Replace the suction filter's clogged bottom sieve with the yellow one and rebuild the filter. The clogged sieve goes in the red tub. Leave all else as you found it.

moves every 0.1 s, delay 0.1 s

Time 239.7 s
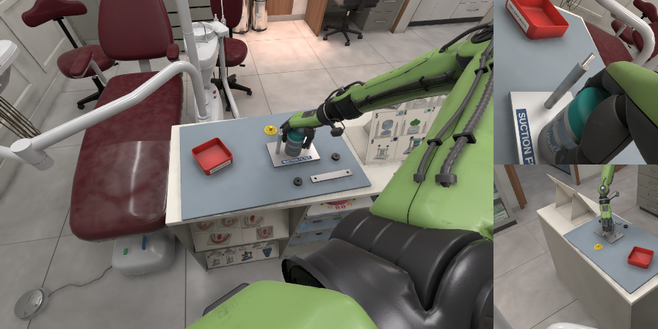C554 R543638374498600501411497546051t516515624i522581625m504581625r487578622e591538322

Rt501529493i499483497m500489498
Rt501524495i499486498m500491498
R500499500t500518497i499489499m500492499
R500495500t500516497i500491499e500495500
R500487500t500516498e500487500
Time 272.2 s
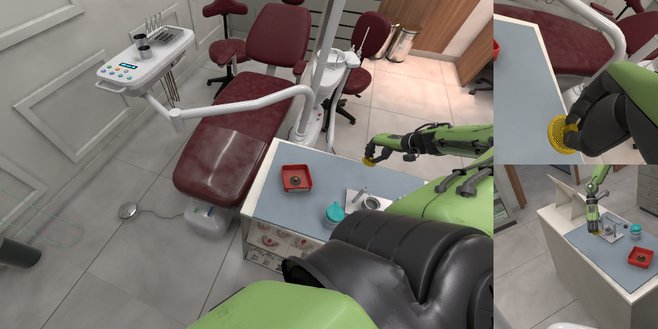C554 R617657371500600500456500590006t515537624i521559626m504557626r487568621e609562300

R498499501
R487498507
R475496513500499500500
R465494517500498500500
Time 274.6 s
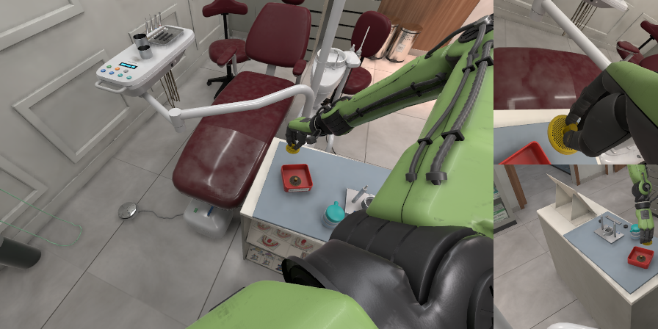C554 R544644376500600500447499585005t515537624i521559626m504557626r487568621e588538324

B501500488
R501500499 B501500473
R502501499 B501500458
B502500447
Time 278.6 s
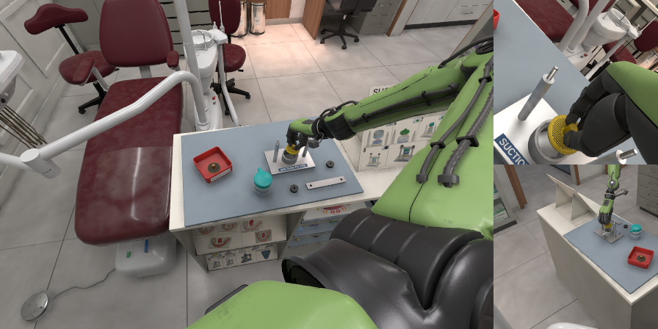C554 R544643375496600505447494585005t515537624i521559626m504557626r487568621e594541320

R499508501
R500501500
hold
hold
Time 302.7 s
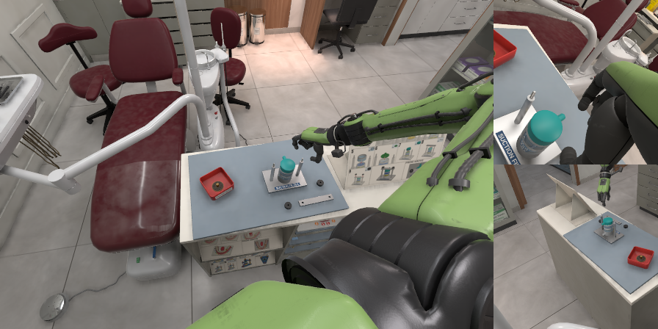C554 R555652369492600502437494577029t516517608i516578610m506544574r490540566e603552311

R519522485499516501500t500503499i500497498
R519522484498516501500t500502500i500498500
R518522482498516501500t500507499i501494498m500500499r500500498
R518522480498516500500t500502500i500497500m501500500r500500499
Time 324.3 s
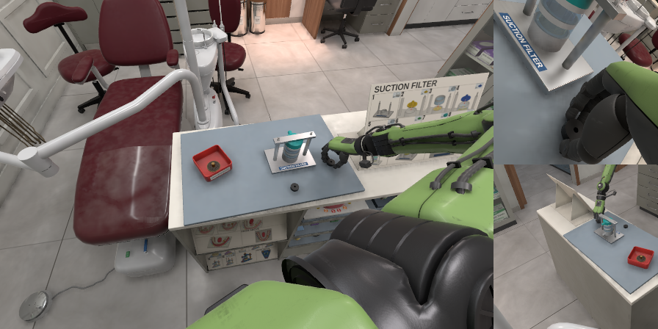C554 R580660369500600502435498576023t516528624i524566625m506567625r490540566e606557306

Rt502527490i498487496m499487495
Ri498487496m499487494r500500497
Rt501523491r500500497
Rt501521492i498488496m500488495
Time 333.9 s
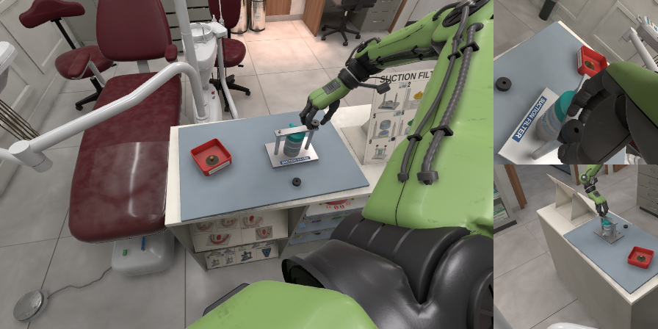C554 R557620378496600502404496474036t515521624i524571625m506572625r490541564e582533328

Rr500500501
Rr500500501
hold
R499498500499496498500
R498495501497488494500
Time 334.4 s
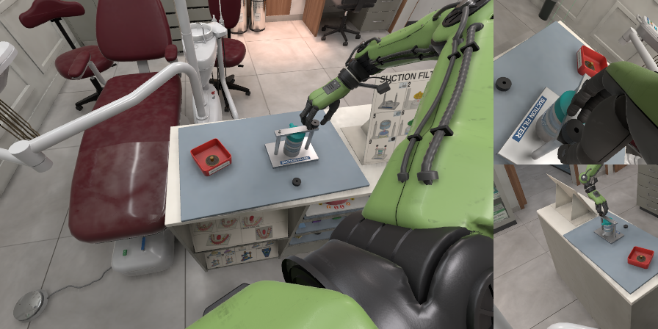C554 R557620378496600502404497473036t515521624i524572626m507572626r490540566e582533328

R497494501497479493500
R497495501498472495500
R499498500502469501500
R501501499506471508500
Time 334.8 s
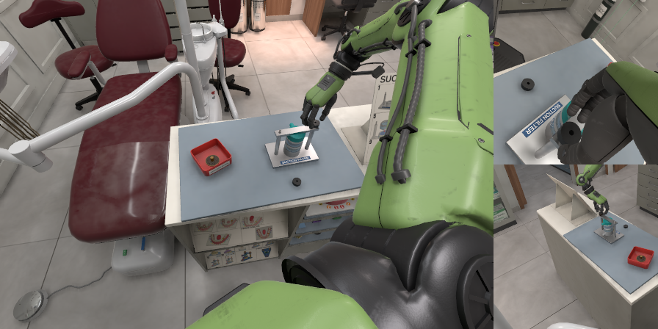C554 R557618378502600500422502437036t515521624i524572626m507572626r490540566e568534335

R503502499506480508500
R502501499503491504500
hold
hold
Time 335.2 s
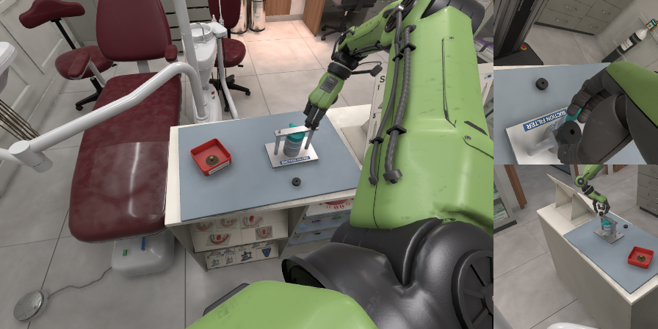C554 R557618378494600505435500424036t515521624i524572626m507572626r490540566e567535336

hold
R500501500
R500504500e500505500
R499507500e500508500
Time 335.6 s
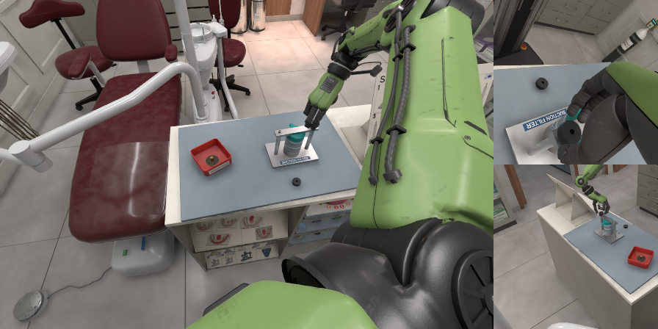C554 R557618378494600506435500424036t515521624i524572626m507572626r490540566e567535336

hold
R500501500
hold
hold
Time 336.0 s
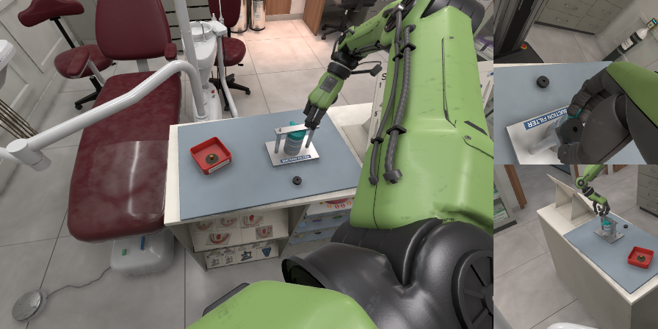C554 R557618378494600505435500424036t515521624i524572626m507572626r490540566e567535336

hold
R500499500t500502500i500496500m500497500
Rt500505500i500494500m500494500
R500498501500501499500i500494500
Rt500504500i500495500m500494500
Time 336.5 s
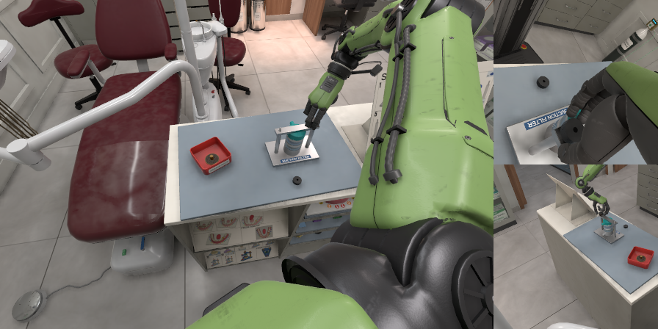C554 R557618378494600505435500424029t515524624i524568626m507568626r490540566e567535336

R500500500500501499500t499504500
R500500500499501499500t499504500
R500500500499502499500t500505499i499496499m500496498
R499500500499504498500t502515496i499491497m499492496r500500497
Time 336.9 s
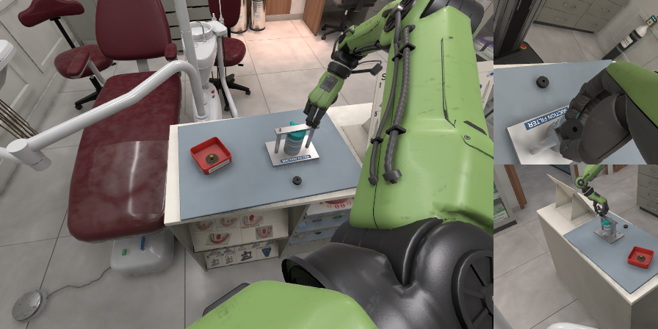C554 R557618379495600505434500425023t515527624i524565626m507565626r490540566e567535336

R499500501497511495500t502520493i498488496m499489495
R498499501495520492500t502517494i499491497m499491496r500500497
R498499501495528493500t502516495i498490497m500491497r500500497
R499499501496532496500
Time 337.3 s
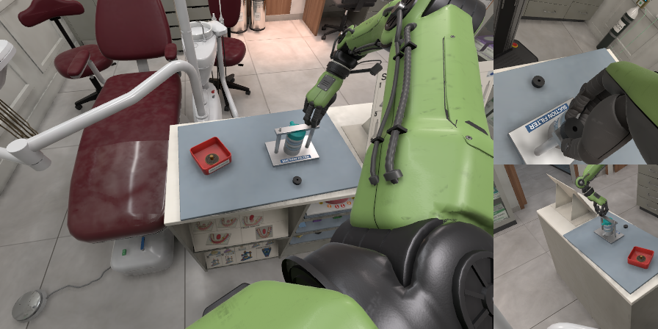C554 R557618379503600500422503438020t515529624i524563625m506563625r490540563e567534336

R500499500497533500500t502517495r500500497
R501499501496534502500r500500497
R501499501493535502500
R501499502490535502500t502515496i499492498m499493498r500501497
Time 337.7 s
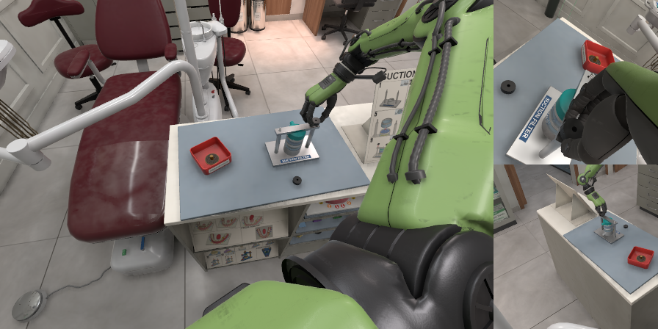C554 R557618379502599490401501489020t514528624i524563625m506563625r490540559e580532328

R501500502489532503500t502513497
R501500502490526503500t502512497i499493498m500494498
R500500501494515502500t502511497i499494498m500495498r500501499
Rt502509498i499495498m500496499
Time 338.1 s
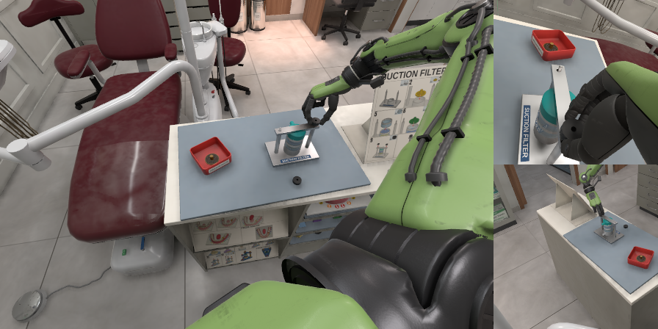C554 R557618379491597477405499532020t515528624i524563626m506563625r490541557e586534325

Rt502508499i499496499m500497500r500502499
R500499500t501509498
Rt501507498m500498499
Rt500502499i500498499m500499499r500499500
R500500500501498500500t500499500i500500499m500500499
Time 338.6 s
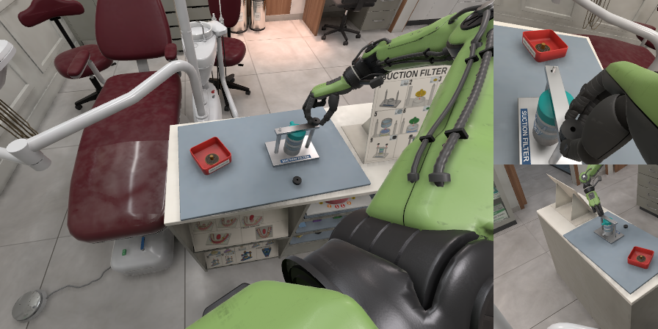C554 R557618379491597476406499534021t515527624i524563626m506563625r490543556e586534325

R499499499504489499500t500498500i500502500m500502500
R499498498508478497500t500497500i500503500m500503500
R498498498510470497500t500495500i500504500m500504500
R498499498510466498500t500496500i500507500m500507500r500499505
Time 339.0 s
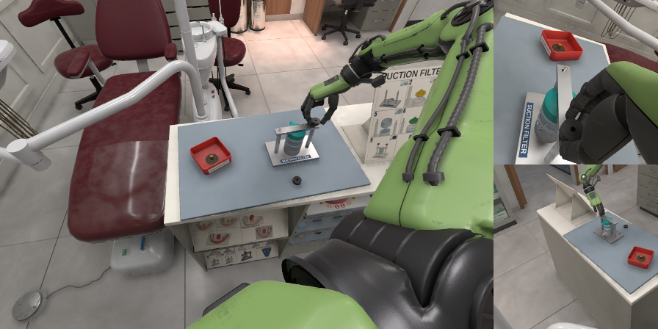C554 R557617379499599485400500505028t515523624i524567625m506566625r490542556e581532328

R499500497508466498500t500498500r500498507
R500500498505467498500i500503500r500498508
R500499499504466500500r500499505
R499500500504466502500r500500503
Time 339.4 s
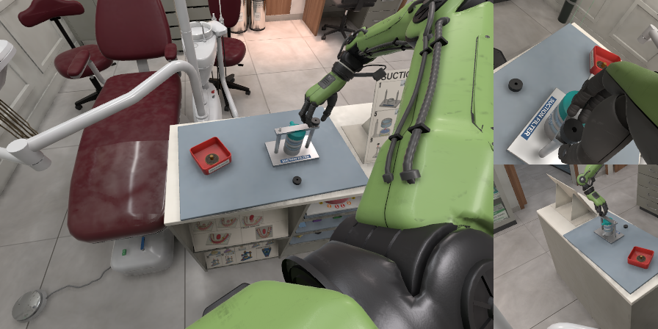C554 R557617379506600496408503461035t515521624i524572625m506572625r490540563e573532332

R500501499505469506500r500500502
R502501498507473510500
R502501499505483508500
hold
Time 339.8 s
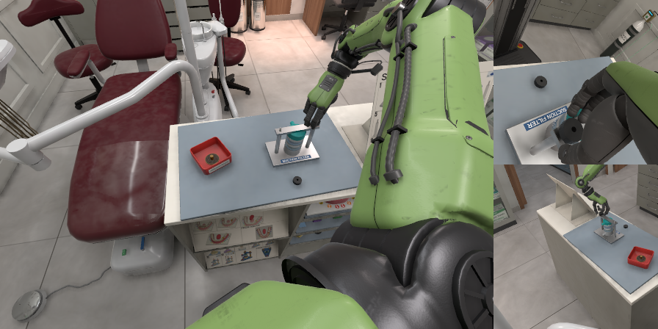C554 R557618378495600505433500426036t515521624i524572625m506572625r490540566e567534336

R500500500
hold
Rt500504500i500496500m500496500
Rt500505500i500495500
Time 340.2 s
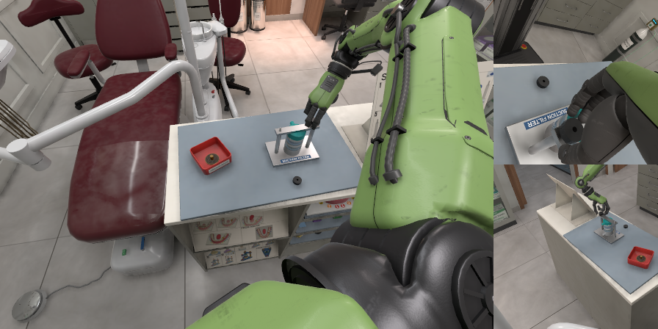C554 R557618378494600505435500424034t515522624i524571625m506571625r490540566e567535336

Ri500495500m500496500
R499500500500501499500t500504500i500495500m500496500
Rt500504500m500496500
R500499500500501499500t500499500i500499500m500501500
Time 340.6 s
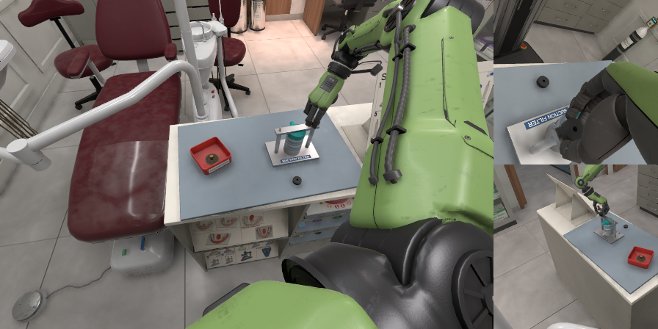C554 R557618379495600505434500425024t515527624i524566626m506566625r490540566e567535336

R500499500499501499500t501510497i499495498m500496498r500500499
R500500500499502499500t502523492i498488496m500490496r500500497
R499500500499503498500t503525491i498487495m500488495
R498499501497511495500t503526490i498487495m499488495r500500497
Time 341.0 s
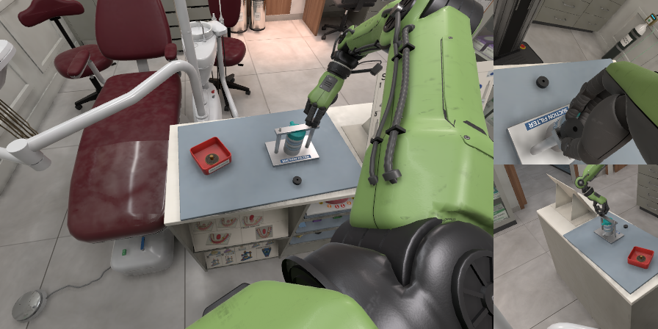C554 R557618378496600504432501426019t515530623i524564625m506565624r490540564e567535336

R498499501495521492500t503525491i498487496r500500497
R498499500495528493500t503524491i498488496m499489496
R499499501496532496500t503522492m500491497r500500497
R500499501496534499500t502520493i498490497m501493498r500501497
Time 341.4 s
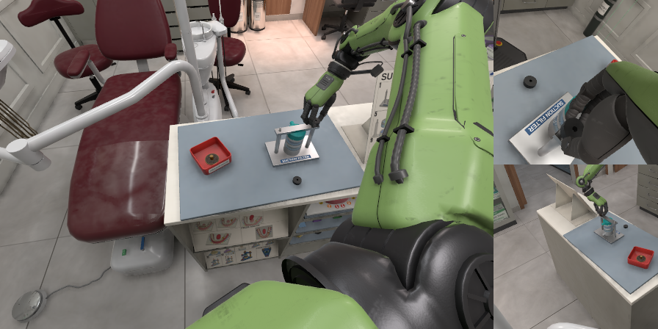C554 R557618378506600497412504453019t515530623i524563625m505564624r490540561e569533335

R500499501496534501500t502517494i499491497m501494498
R500499501493534502500t502515495i499492498m500495498r500501498
R500500502491535503500t501513496i499493498r500501498
R500500502490532503500t501512496i498494498m500495498
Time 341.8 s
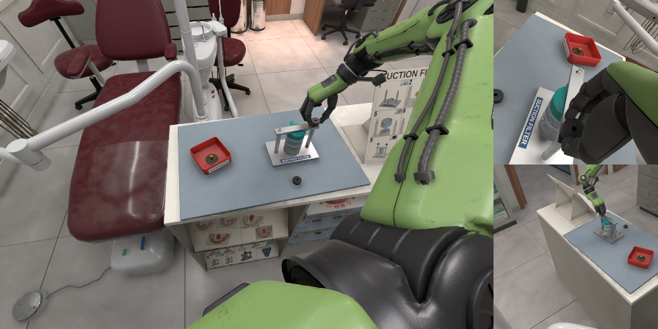C554 R557618379500599486400501503019t515530623i524564625m506564624r490541558e579532329

R501500502490526503500t501513496m500496499r500501499
R500500502494515502500i498493498r500501499
Rt502518494i498490497m500494498
Rt503525491i498487496m500491497
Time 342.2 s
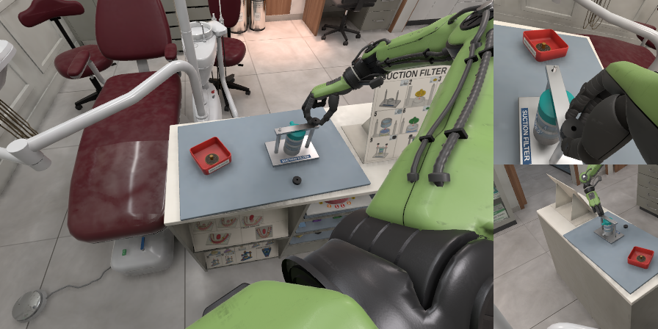C554 R557618379491597476406499534019t515530623i524564625m506564624r490543556e586534325

Rt503528489i498485495m500489496
Rt503530488i498485494m500489496
Rt503528489i498486495
Rt502521493i498490497m500493498
Rt501507498i499497499m500498499
R499499500501497500500t500499500i500501500m500501500
R498498499504488499500t500498500i500502500m500502500
R498498498508478497500t500497500i500503500m500503500
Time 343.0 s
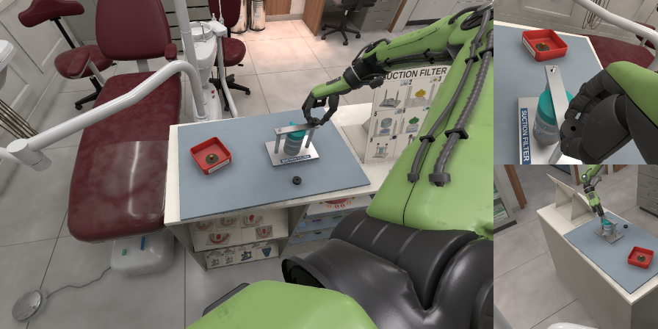C554 R557618379492597477405499531022t516528624i525564625m506564624r490543556e585533325

R498498498510470497500t499497500i500504500m500504500
R499499498510466498500t499495500i499506500m500505501r500498504
R499500498508465498500r500497506
R499500499506466498500m500503501r500498508
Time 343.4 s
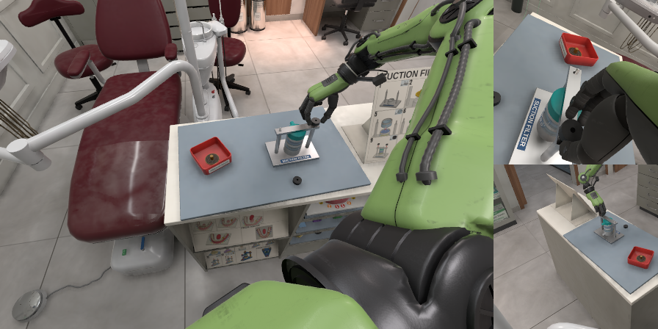C554 R557617379503600491401502485031t515523624i524570625m506569624r490541558e576532331

R499499499504466500500
R500500499503467502500t500500501i500501500r500500504
R501501498505469506500
R502501498507472510500
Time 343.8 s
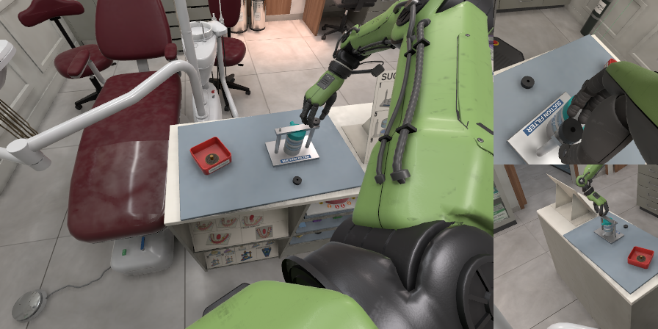C554 R557617379503600500421503439035t515522624i524572625m506571625r490540565e567534336

R502501499505483508500r500500501
hold
hold
hold
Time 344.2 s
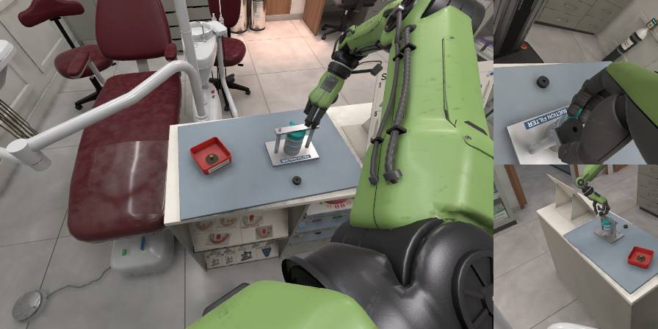C554 R557618379494600506435500424035t515522625i524572625m506571625r490540566e567535336

hold
Rt500505500i500496500m500497501
Rt500506500i500495500m500496501
Rt500506500i500495500m500495500
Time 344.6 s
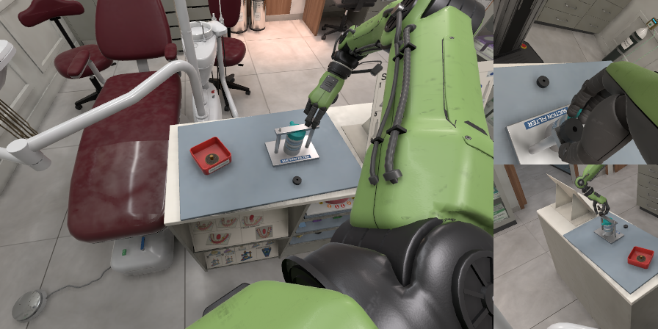C554 R557618379494600506435500424031t515524625i524570625m506570625r490540566e567535336

R499500500499501499500t500504500i500495500m500495500
Rt501512497i499495499m500494498r500500499
R500500500499501499500t503525491i498489497m500489496r500500497
R500499500499502499500
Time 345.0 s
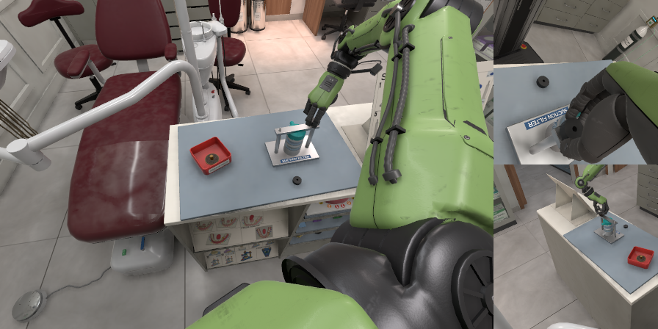C554 R557618379495600505434501425021t515529625i523565625m506564625r490540566e566535336

R499499499499504499500t503522492i499489497m500490496r500500497
R498499499497511495500t502520493r500500497
R498499500495520491500t502519494i499491497m500492497
R498499500495528493500t503517495i499493498m500493497r500500497
